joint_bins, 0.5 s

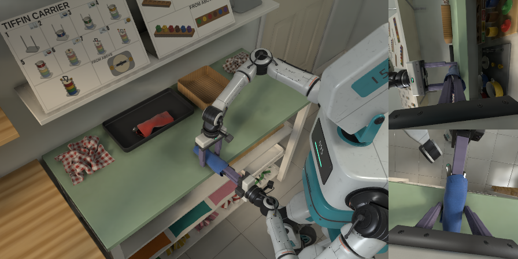R joints 97 39 -111 95 -86 73 -79, 484 -198 794, 0 0 -100, 73 69 0, 73. L joints 29 19 -83 100 -61 -34 -172, 436 -156 803, 69 -72 -4, -8 -2 -100, 5. Torso joints 291. Base. Camera 511 685 1942, 3 -67 -74, -100 -5 0

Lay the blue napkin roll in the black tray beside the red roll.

128 128 128 128 128 128 128 134 128 128 128 128 128 128 128 10 128 128 128 128
